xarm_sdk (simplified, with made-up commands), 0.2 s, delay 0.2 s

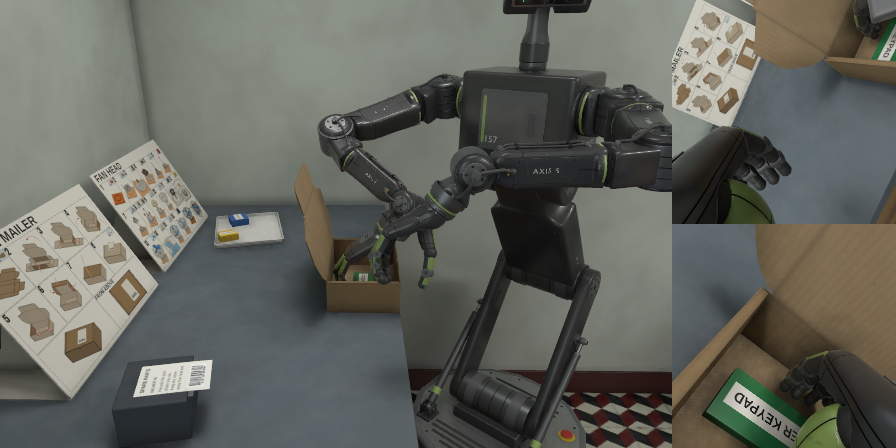R 438 -163 19, 0 0 -100, 68 -74 -1, 72, tips 15 3 124, 21 90 125, 4 90 125, -13 91 122, -27 92 108. L 592 82 183, 25 14 -96, -34 94 5, 50, tips 15 -14 124, 21 -79 125, 4 -79 125, -12 -80 121, -27 -82 109. Base. Camera 1247 587 605, -65 -67 -36, -71 70 -2
right.set_servo_cartesian([437.9, -162.7, 18.6, -179.7, 0.0, 42.6])
right.set_gripper_position(637)
right.move_thumb(14.9, 2.9, 124.4)
right.move_index(20.9, 89.5, 125.1)
right.move_middle(4.5, 90.1, 125.2)
right.move_ring(-12.8, 90.6, 121.8)
right.move_little(-27.2, 92.0, 108.2)
left.set_servo_cartesian([592.2, 82.3, 182.7, 176.9, 16.1, -161.2])
left.set_gripper_position(446)
left.move_thumb(15.3, -13.8, 124.3)
left.move_index(20.9, -79.1, 125.4)
left.move_middle(3.5, -79.1, 125.5)
left.move_ring(-12.3, -79.6, 121.4)
left.move_little(-27.4, -82.1, 108.9)
base.move(0.0, 0.0, 0.0)

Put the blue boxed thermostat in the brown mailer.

right.set_servo_cartesian([436.7, -161.5, 32.0, -179.7, 0.1, 42.6])
right.set_gripper_position(631)
right.move_thumb(14.7, 3.0, 124.4)
right.move_index(20.8, 90.1, 125.1)
right.move_middle(4.5, 90.3, 125.2)
right.move_ring(-12.8, 90.8, 121.8)
right.move_little(-27.6, 92.5, 107.9)
left.set_gripper_position(440)
left.move_thumb(15.4, -13.5, 124.4)
left.move_index(20.9, -78.8, 125.6)
left.move_middle(3.6, -79.2, 125.4)
base.move(0.1, -0.2, 0.0)
